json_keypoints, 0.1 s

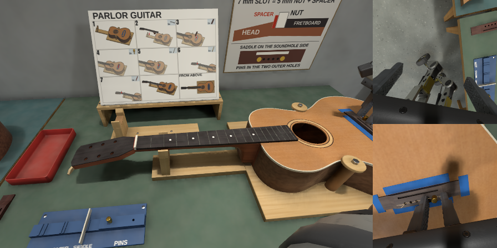R 205 -692 960, 0 0 -100, 91 -42 0, 22. L 269 328 1033, 0 -1 -100, 65 -76 0, 110. Base. Head -30 41. Camera 113 -42 1280, 65 -38 -66, -50 -87 0
{"right": {"points": [205.2, -692.2, 1079.8, 186.1, -683.7, 959.8, 224.2, -701.2, 959.8]}, "left": {"points": [269.4, 329.1, 1153.1, 311.5, 278.8, 1033.4, 227.3, 377.9, 1032.8]}, "base": [0.0, 0.0, 0.000], "head": [-0.524, 0.716]}

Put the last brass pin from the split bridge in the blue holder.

{"right": {"points": [205.2, -692.2, 1079.9, 195.8, -688.2, 959.9, 214.5, -696.7, 960.0]}, "left": {"points": [269.6, 329.0, 1153.1, 311.6, 278.7, 1033.5, 227.5, 377.8, 1032.8]}}
